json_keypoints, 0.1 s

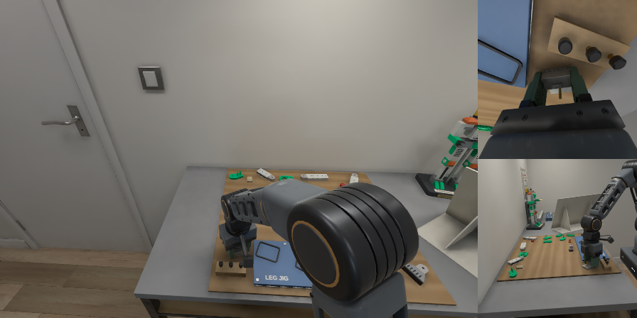R 411 202 28, 0 0 -100, -48 88 0, 42. Base. Camera 28 173 622, 82 6 -57, 7 -100 0
{"arm": {"points": [411.2, 202.2, 148.5, 425.9, 175.4, 28.4, 396.2, 229.5, 28.6]}, "base": [0.0, 0.0, 0.000]}

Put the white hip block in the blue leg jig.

{"arm": {"points": [411.1, 202.3, 148.4, 423.2, 180.4, 28.3, 398.8, 224.8, 28.5]}}
